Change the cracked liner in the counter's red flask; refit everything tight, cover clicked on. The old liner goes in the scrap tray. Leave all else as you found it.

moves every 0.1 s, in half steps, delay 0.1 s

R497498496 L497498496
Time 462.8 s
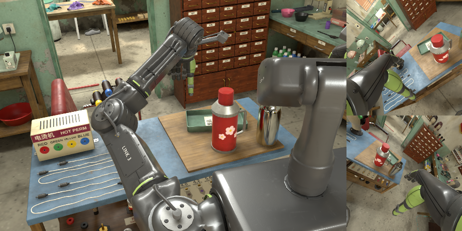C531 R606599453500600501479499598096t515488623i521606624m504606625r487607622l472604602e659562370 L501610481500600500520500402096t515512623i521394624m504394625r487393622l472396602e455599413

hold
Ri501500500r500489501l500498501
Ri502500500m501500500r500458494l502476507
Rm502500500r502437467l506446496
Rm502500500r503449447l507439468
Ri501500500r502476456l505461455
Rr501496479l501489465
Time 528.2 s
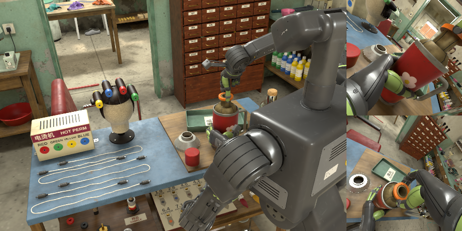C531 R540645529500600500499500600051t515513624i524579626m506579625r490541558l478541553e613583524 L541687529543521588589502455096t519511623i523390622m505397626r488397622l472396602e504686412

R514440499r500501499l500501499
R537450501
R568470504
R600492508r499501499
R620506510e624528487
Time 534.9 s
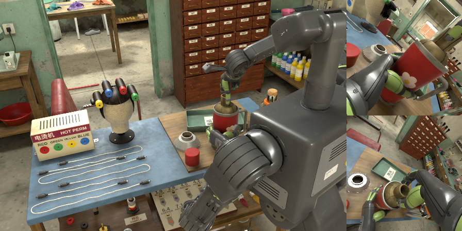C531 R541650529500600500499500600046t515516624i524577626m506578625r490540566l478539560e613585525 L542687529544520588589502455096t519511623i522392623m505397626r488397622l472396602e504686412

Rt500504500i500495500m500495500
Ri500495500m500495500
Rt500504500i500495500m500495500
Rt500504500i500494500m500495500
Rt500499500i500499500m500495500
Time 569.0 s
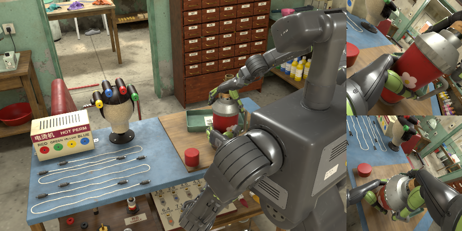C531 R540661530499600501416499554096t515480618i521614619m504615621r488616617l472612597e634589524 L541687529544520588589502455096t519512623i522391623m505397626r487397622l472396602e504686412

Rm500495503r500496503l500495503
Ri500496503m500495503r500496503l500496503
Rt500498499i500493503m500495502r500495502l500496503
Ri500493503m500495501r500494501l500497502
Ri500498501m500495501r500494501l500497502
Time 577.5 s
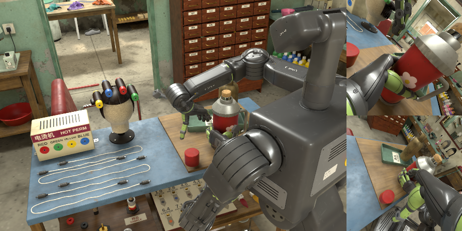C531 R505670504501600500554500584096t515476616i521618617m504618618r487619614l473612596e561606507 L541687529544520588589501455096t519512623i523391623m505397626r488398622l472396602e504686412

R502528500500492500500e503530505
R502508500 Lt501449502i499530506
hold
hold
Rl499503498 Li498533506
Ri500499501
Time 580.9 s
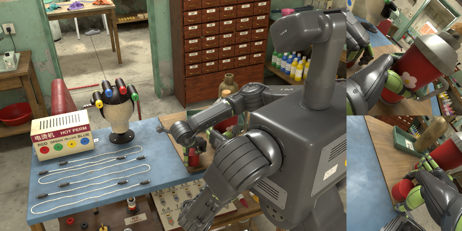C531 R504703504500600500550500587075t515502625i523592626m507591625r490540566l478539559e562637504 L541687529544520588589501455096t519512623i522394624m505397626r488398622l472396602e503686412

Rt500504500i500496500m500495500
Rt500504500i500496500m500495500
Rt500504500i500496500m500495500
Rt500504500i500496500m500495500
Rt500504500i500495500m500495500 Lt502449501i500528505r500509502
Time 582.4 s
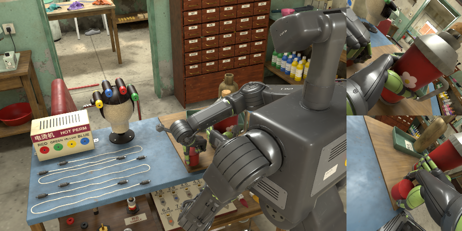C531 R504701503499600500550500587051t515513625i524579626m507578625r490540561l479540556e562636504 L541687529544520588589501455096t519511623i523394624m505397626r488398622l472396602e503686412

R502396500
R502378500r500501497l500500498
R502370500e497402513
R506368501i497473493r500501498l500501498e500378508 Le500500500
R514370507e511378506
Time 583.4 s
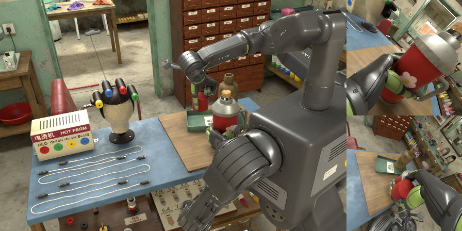C531 R516641512499600501550500587050t515513625i524579626m505578625r490542556l478542551e573585511 L541688529544520588589501455096t519511623i523393624m505397626r488398622l472396602e503686412

R597444566e605422503
R591466563e596456511
R576484554e579486518
R550504535e548504517
R526516515e522508510
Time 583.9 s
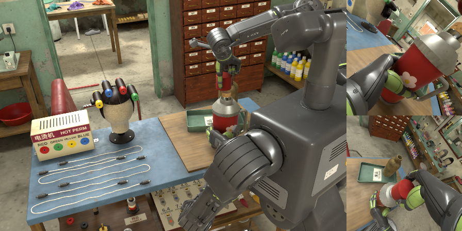C531 R539632528499600500550500587050t516513624i524579626m505578625r490542556l478542551e599569514 L541688529544520588589501455096t519511623i523393624m505397626r488398622l472396602e503686412

R507514503
hold
hold
hold
R502516498
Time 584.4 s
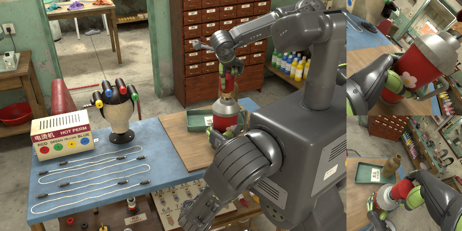C531 R541634529500600500550500587050t516513624i524579626m505578625r490542556l478542551e602570515 L541688529544520588589501455096t519511623i523393624m505397626r488398622l472396602e503686412

R502536498
R501548496
R499548496
R501542496
R502532498
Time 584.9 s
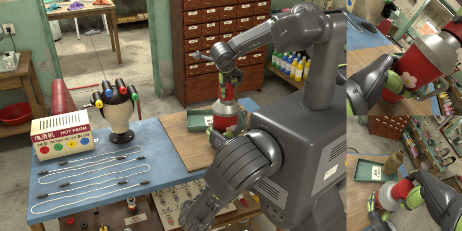C531 R541645529500600500550500587050t516513624i524579626m505578625r490542556l478542551e601574517 L541688529544520588589501455096t519511623i523393624m505397626r488398622l472396602e503686412

R500526498
R500526498
R500530498
R500536498
R502536498
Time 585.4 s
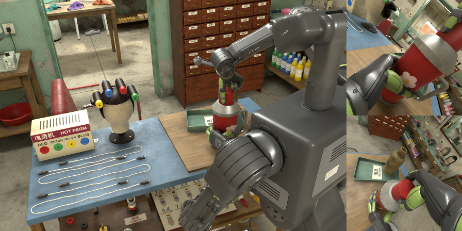C531 R541649529499600502550499587050t515512624i523579625m505577624r490542556l478542551e599577519 L541688529544520588589501455096t519511623i523393624m505397626r488398622l472396602e503686412

hold
hold
R499522496
R499512496
R499502496
R499494496
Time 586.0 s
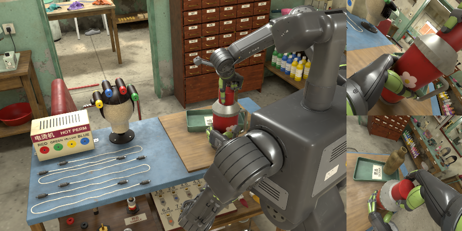C531 R541649529499600501550499587050t515512624i523578625m505577624r490543556l478542551e599577519 L541688529544520588589501455096t519511623i523393624m505397626r488398622l472396602e503686412

R499494496
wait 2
Rt502527495i499487498m500487497 Lt500474504i499514504m499509500r500504501
Rt499500500i500499500m500499500 Lt501500500i500501500m500501500r500501500
Rt500498500i500502500m500502500 Lt500502500i500498499m500498500r500498500l500498499
Rt500496500i500504500m500504500 Lt500503499i500497498m500496498r500496499l500495497
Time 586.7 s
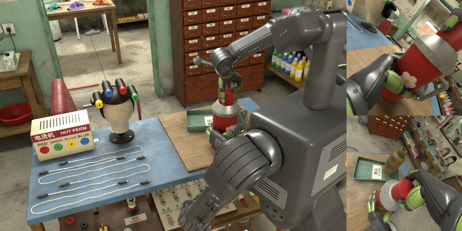C531 R541648529500600501550499587052t515511624i523579625m505578625r490543556l478542551e600576518 L541688529544520588589501455096t519513623i523392623m505396626r488397622l472396602e503686412

Rt500490499i500510500m500510500r500499502l500499501 Lt499506498i499490494m499489494r500489495l500490493
Rt500484499i500518500m500520500r500498506l501498505 Lt497514491i498484488m499481487r500486492l499488490
Rt500489500i500514500m501514500r500499505l500499503 Lt497515490i499488491m499487492
Rt500496501i500505500m501506500r500499503l501498505 Lt496508494i499497498r500492494l500496497
R502498498t500502501r500500502l501499504 Lt498501498
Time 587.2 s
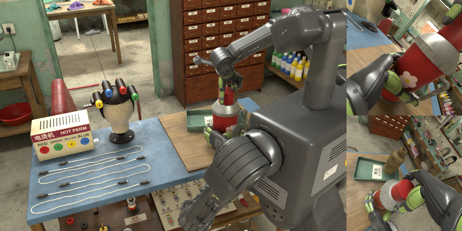C531 R541648529500600500550500587085t515496624i524597625m506596625r490541560l478540555e600576518 L541688529544521588589500455096t518527616i522377613m504379616r488383615l471383592e503686412

Lr500497498
R502486498r500500502l500500502 L495494487t499498500
R500468498r500500502l500500502 L485488466
R507444496 L472484442
R522424496r500500502e534464485 L459478419e447496433
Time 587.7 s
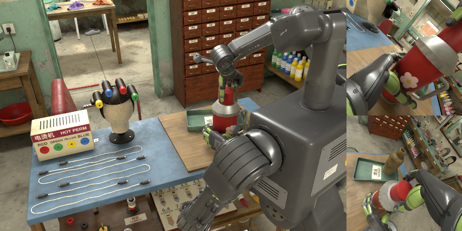C531 R541645529500600500550500587083t515498624i524596626m506595625r490541563l479539559e601575518 L540687526544521588589500455096t514527614i521379615m504378616r488378612l472382592e502686409

R540422498r500500502e550464486 L454474407e441488422
R559434500e567474490 L454474407e444484418
R562452502 L462478424e457482429
R547468501 L475484448e469484449
R527482501e525486491 L486490470
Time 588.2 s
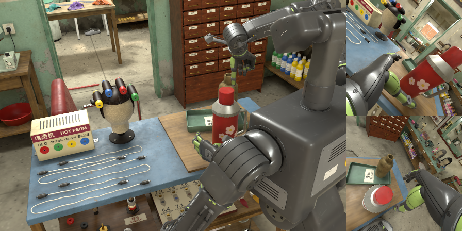C531 R553628529499600501550500587083t515498624i524596626m506595625r490541566l479539560e615567515 L529681504544521587589500455096t513527614i521379615m504378616r488378612l472382592e488683389

Re509490492
hold
hold
L502498498
hold
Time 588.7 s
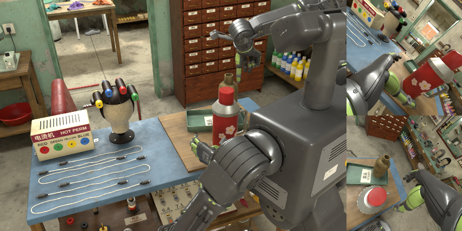C531 R556626530500600500550500587083t515498624i524596626m506595625r490541566l479539560e619566514 L527680500544521588589500455096t513527614i521379615m504378616r488378612l472382592e486682385

hold
R501498496 L502500498
hold
hold
hold
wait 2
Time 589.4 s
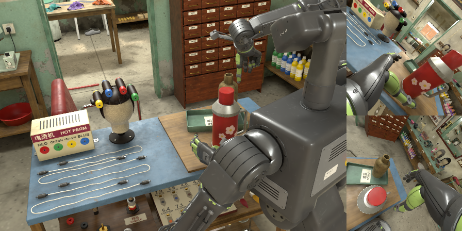C531 R556626530500600501550500587083t515498624i524596626m506595625r490541566l479539560e618565514 L527681500544521588589500455096t513527614i521379615m504378616r488378612l472382592e486682385

hold
hold
hold
hold
hold
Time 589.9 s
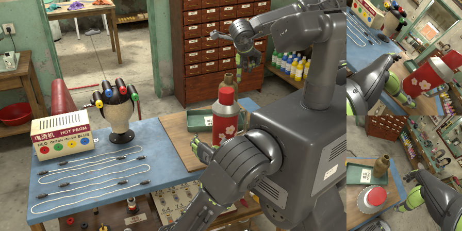C531 R556626530500600501550500587083t515498624i524596626m506595625r490541566l479539560e618565514 L527681500544521588589500455096t513527614i521379615m504378616r488378612l472382592e486682385

done
